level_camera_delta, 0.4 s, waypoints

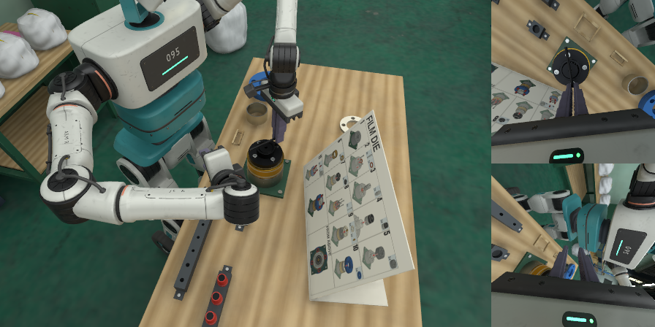R -112 591 474, -36 50 79, -21 -87 45, 26. L 78 660 609, 0 100 0, -49 0 87, 5. Base. Camera 824, -2 79 61, 100 3 0

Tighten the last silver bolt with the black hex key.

R500500500 L500505500500500500495 B500500500
